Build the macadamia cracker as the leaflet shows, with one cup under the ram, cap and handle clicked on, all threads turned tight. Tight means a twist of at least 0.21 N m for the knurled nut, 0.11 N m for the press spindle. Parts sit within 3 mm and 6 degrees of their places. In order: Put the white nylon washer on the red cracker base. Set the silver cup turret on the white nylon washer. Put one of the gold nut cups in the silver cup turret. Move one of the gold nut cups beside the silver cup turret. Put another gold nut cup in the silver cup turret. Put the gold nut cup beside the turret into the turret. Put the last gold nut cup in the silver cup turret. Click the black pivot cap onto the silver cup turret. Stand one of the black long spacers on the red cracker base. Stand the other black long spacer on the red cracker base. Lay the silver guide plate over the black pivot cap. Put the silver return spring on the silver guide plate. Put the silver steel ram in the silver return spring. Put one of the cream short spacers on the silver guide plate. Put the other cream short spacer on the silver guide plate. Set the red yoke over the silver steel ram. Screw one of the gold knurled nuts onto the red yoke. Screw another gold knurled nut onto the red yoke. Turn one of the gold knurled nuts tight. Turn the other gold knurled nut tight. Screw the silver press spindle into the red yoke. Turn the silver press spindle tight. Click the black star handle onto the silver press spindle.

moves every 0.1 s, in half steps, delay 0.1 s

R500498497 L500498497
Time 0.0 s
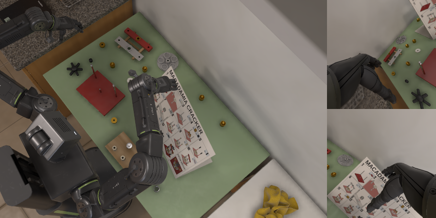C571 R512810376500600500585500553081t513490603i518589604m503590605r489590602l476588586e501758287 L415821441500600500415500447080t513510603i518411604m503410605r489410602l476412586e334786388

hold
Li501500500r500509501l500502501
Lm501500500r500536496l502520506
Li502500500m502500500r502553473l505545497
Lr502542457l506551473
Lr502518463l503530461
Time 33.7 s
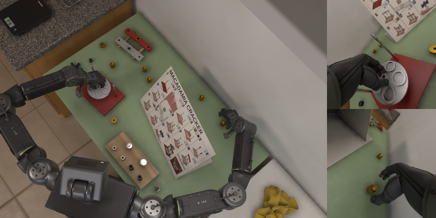C571 R590876364500600500464501593054t513506605i520572606m505572605r492534555l482533550e579822272 L441868402500600500409500458013t513475604i519449606m504449605r491464547l482465542e357812353

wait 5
L500496498
hold
hold
L502498498499498496500
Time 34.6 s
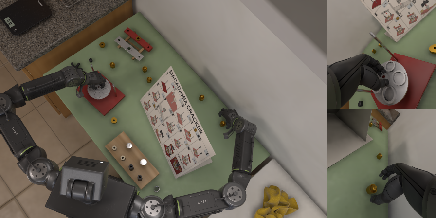C571 R590876364500600500464501593054t513506605i520573606m505573605r492534556l482533550e579822272 L441869402500600500409500458013t513475604i519449605m505449605r491464547l482465542e357812353

L502502498497496494500
L502506498
L500508498
L500510498
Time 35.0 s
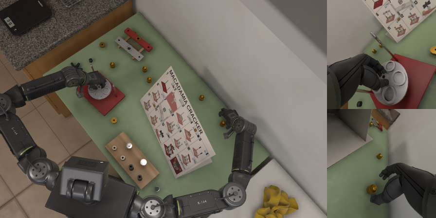C571 R590876364500600500464501593054t513506605i520573606m505573605r492534556l482533550e579822272 L441869402502600499410501457013t513475604i519449605m505449605r491464547l482465542e357813353

L500510498
L500510498
L498508498
hold
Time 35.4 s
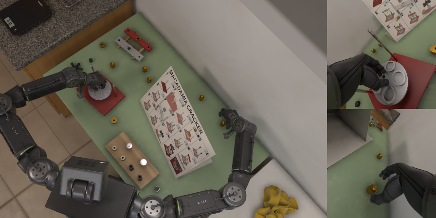C571 R590876364500600500464501593054t513506605i520573606m505573605r492534556l482533550e579822272 L441871402502600499410501457013t513475604i519449605m505449605r491464547l482465542e357814353

Lt501478492
L500498498
hold
hold
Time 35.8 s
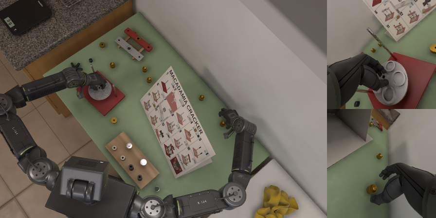C571 R590876364500600500464501593054t513506605i520573606m505573605r492534556l482533550e579822272 L441872402502600499410501457013t512475604i519449605m505448605r491464547l482465542e357814353

R498508498t500503500i500496500m500495500 L500506498
R500520498 L500514498
R500530498502502502500i500496500m500495500 L500524498
R500532500t500503500i500495500m500495500 L500530498
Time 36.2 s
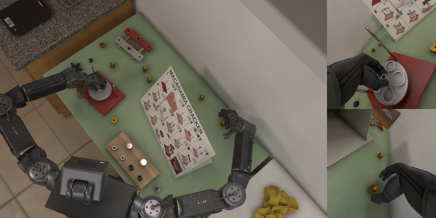C571 R590878364500600499464501593048t513508605i520569606m505569605r492534556l482533550e579823272 L441873402502600499410502457013t512475604i519449605m505448605r491464547l482465542e357814353

R500530498i500495500m500495500 L498528498
R498526498500500500500t500503500i500495500m500495500 L500520498
R498518498t500503500i500494500m500495500
R498512498t500504500i500494500m500495500 L500504498
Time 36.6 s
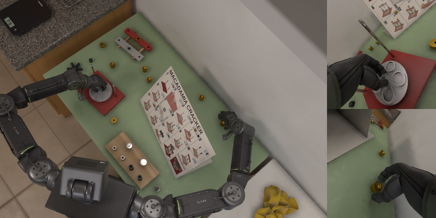C571 R590883364500600500465500594039t513511605i520564606m505563605r492534556l482533550e579825273 L441878402502600499410502457013t512475604i519449605m505448605r491464547l482465542e358816354

Rt500505500i500494500m500494500
Rt500505500i500494500m500495500
Rt500505500i500494500m500494500
Rt500506500i500494500m500494500
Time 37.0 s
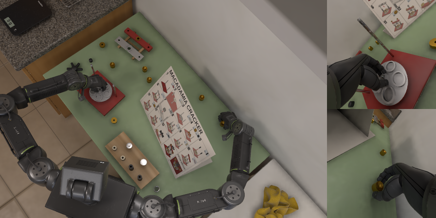C571 R590884364500600500465500594027t513517605i520556606m505556606r492534556l482533550e578825273 L441878402502600499410502457013t512475604i519449605m505448605r491464547l482465542e358816354

Rt499506500i500494500m500494500
Rt500503499i500498499m500499499
Rt500511497i499495498m500496497r500500499l500500499
Rt502520494i498492497m499492496r500500497l500500498
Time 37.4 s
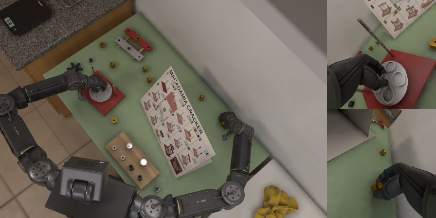C571 R590884364500600500465500594021t513519605i520552606m505553606r492534556l482533550e578825273 L441878402502600499410502457013t512475604i519449605m505448605r491464547l482465542e358816354

R500486498t502524492i498489496m499489495 Lt501489497i500506498m500505498
R500466498500498500500r500500498l501500498 L498498498t500499500i500500501m500501500
R500434498500494500500i498488496m500488495r500500498l501500498 L498496498t500501500i500499500m500499500
R498400498500492500500r500500498e504464497 L498492498t500501500i499498500m500498500
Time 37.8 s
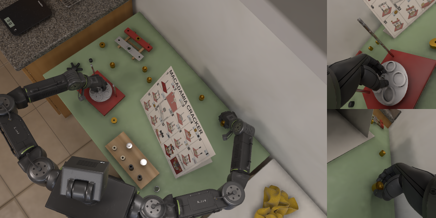C571 R590881364500600500464500593018t513522604i520552605m504552605r492534553l482533548e578825273 L441878402502600499410501457016t512477605i519448606m505448606r491464547l482465542e358816354

R496372499500490500500r500500498l500500498e504456499 L492482499502498498500t500501499i499498499m500498499
R492356501500490500500e503450506 L480462501501494494500t500502500i500497500m500497500
R483352505500488500500r500500498l500500498e500452514 L451452508502490486500t500507500i500492500m500492500r500500502l500501503
R469352511500488500500 L416454517502486477500t501510500i501488500m500489500r500501503
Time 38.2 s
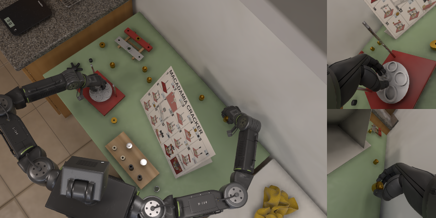C571 R590862364500600500460500591018t513522604i520551605m505552605r492534551l482533545e579819272 L440874402504600500411503455021t512479604i519445605m505444605r491464547l482465543e357815353

R452358518500488500500r500500498l500501498 L392460535504484471500t501507500r501502504l501502505
R435366524500488500500 L387464556503484467500r500501505l500500503
R420378531500488500500 L401460576501482469500r500500503l500500502
R407390539500490500500r500501499l500501499e483450547 L420458594500480476500m501500500r500499503l500500501
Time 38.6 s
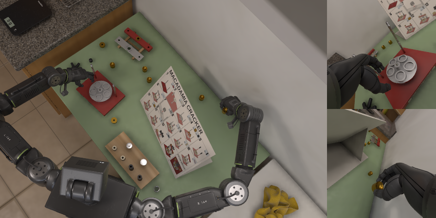C571 R582839367500600500454500589018t513522604i520551605m505552605r492534548l482534543e579811276 L424868408519598502416518448040t512487605i520434605m505435605r492466553l482466548e347816343

R397402543500490500500e479438546 L440458595499478482500r500500502l500500501
R389408544500490502500e474430551 L455462586498480486500
R383416541500490502500e470432551 L468472564498484490500l501500501
R377426542500488502500r499501499e464438556 L478488542499488492500
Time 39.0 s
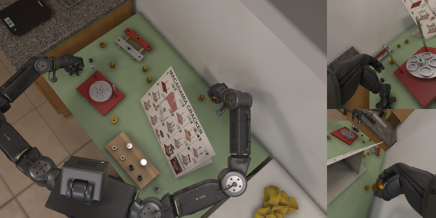C571 R565823374500600500448500586018t513522604i520551605m505552605r492535548l482535543e576802283 L414861423530595504425526439040t512487605i520434605m506435605r492466555l481466549e347817344

R371440541500486500500e461448561 L487498522r500500501
R365454540500484500500e459460561
R362468536500484500500e457470561 Ll500501501
R357482533500484500500e457480559
